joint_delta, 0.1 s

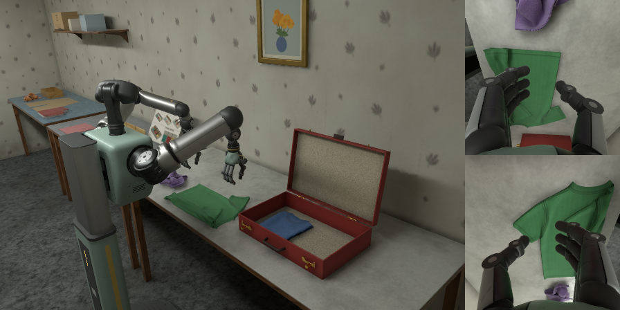R joints 119 25 -120 98 -70 23 -20, 549 -147 162, 0 -1 -100, -100 0 0, 43, tips 0 -31 145, 23 29 147, 0 29 146, -23 30 147. L joints 121 33 -120 109 -71 20 -18, 509 178 163, 0 0 -100, 100 0 0, 43, tips 0 31 145, 23 -29 147, 0 -29 146, -23 -29 146. Torso joints 688. Base. Camera -527 -1461 949, 59 72 -36, 76 -65 -6

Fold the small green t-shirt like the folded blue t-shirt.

R498497500496502499500499t500501500i500499500m500500500r500499500 L499500499498501498499499t500500500i500501500m500500500r500501500
